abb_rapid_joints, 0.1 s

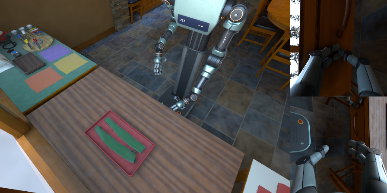R joints -48 2 116 39 -41 -30, 257 -148 817, 51 41 -76, 83 0 56, 50, tips 0 -34 146, 12 33 147, -12 33 147. L joints 1 -1 43 119 -28 -124, 489 124 702, 78 -42 -46, -50 1 -87, 0, tips 0 8 144, 12 -5 146, -12 0 142. Torso joints 825. Base. Camera 1111 364 1724, -49 -38 -78, -62 79 0
T_ROB_R: MoveAbsJ [-47.5,1.5,116.4,38.6,-41.0,-29.6], vmax, fine, tool0;
T_ROB_R: g_MoveTo 49.9;
T_ROB_R: Set_thumb [0.0,-34.2,145.5];
T_ROB_R: Set_index [11.5,32.8,146.6];
T_ROB_R: Set_middle [-11.5,32.7,146.7];
T_ROB_L: MoveAbsJ [1.2,-1.5,43.3,119.4,-28.0,-124.3], vmax, fine, tool0;
T_ROB_L: g_MoveTo 0.0;
T_ROB_L: Set_thumb [0.0,8.2,143.7];
T_ROB_L: Set_index [11.5,-5.0,146.1];
T_ROB_L: Set_middle [-11.5,0.2,142.4];
Set_torso [824.9];
Set_base [0.0,0.0,0.0];

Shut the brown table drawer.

T_ROB_R: MoveAbsJ [-47.3,1.5,116.4,38.5,-41.1,-29.4], vmax, fine, tool0;
T_ROB_R: g_MoveTo 49.4;
T_ROB_R: Set_thumb [0.0,-34.0,145.5];
T_ROB_R: Set_index [11.5,32.5,146.6];
T_ROB_R: Set_middle [-11.5,32.4,146.6];
T_ROB_L: MoveAbsJ [3.1,-1.4,40.8,121.2,-28.9,-125.9], vmax, fine, tool0;
T_ROB_L: g_MoveTo 0.5;
T_ROB_L: Set_thumb [0.0,7.6,143.6];
T_ROB_L: Set_index [11.5,-4.9,146.1];
T_ROB_L: Set_middle [-11.5,-8.0,146.4];
Set_base [-0.2,0.0,0.0];
